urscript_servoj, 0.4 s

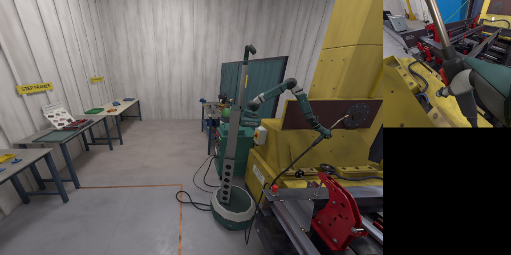R joints 3 45 105 -16 57, 701 -2 1223, 38 48 -79, 70 -71 -10, 15, tips 16 25 128, 29 69 124, 5 40 104. Torso joints 980. Base. Camera -59 -1537 1804, -29 88 -37, 95 31 0
servoj([0.0592, 0.7768, 1.8375, -0.2769, 0.9912])
rq_move(215)
set_thumb([0.016, 0.025, 0.128])
set_index([0.029, 0.069, 0.124])
set_middle([0.005, 0.040, 0.104])
set_torso([0.980])
set_base([0.000, 0.000, 0.0000])

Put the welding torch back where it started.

servoj([0.0609, 0.7702, 1.8300, -0.2792, 0.9886])
rq_move(255)
set_thumb([0.016, 0.041, 0.125])
set_index([0.029, 0.068, 0.124])
set_middle([0.006, 0.031, 0.088])
set_base([0.000, 0.000, -0.0005])
